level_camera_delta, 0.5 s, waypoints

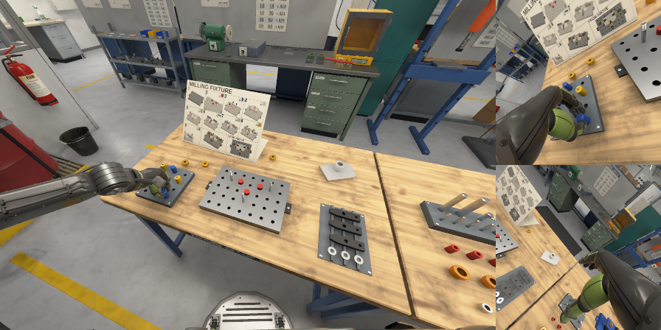R 465 95 217, 0 100 0, -2 0 100, 96, tips 15 -12 123, 21 106 124, 4 106 125, -13 107 122, -28 104 102. L -306 512 358, 0 100 -1, -7 -1 -100, 12, tips 15 -33 124, 24 -60 125, 6 -60 124, -9 -40 62, -21 -39 56. Base. Head -1 46. Camera 571, 0 72 69, 100 0 0

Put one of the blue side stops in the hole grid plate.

R500500499500500500500 L547450517500500500488t502482494i498511496m499509497r499500496l500500497 B500500500 E499499
